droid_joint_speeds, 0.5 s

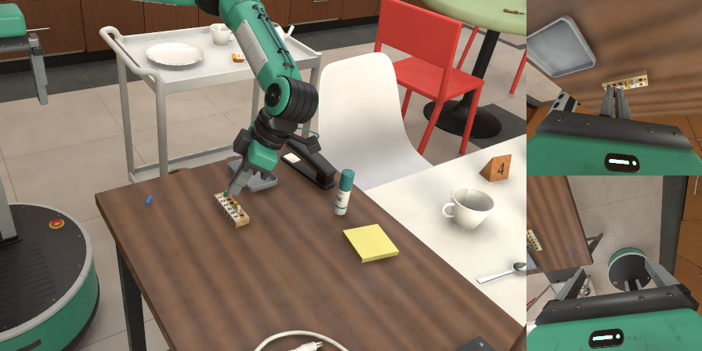R joints 112 3 -96 77 -68 90 -106, 569 104 1058, 0 0 -100, 0 -100 0, 110. L joints 91 59 -105 70 118 -85 -113, 611 464 827, -21 -36 -91, 86 -50 0, 5. Torso joints 550. Camera 1239 84 1386, -66 47 -58, 52 85 8

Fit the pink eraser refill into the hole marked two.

[0.00, 0.00, 0.00, 0.00, 0.00, 0.00, 0.00, 0.00, -0.02, -0.01, 0.00, 0.00, 0.00, 0.02, 0.00, 1.00, 0.000]
